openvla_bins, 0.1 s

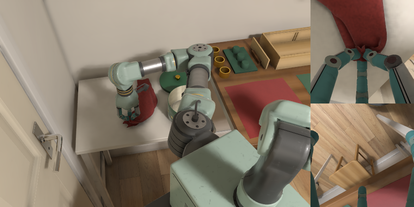R 463 165 799, 4 66 75, -49 -64 59, 142, tips 0 -82 147, 71 41 147, -71 41 147. L -104 53 1084, 4 66 75, 91 29 -31, 3, tips 0 8 148, 8 -6 148, -9 -5 146. Base. Camera 884, -4 -66 -75

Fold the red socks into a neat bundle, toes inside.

128 128 128 128 128 128 255 128 128 128 128 128 128 128 128 128 130 119 126 128 125 125 20 128 128 128 128 128 128 128 128 128 128 128 128
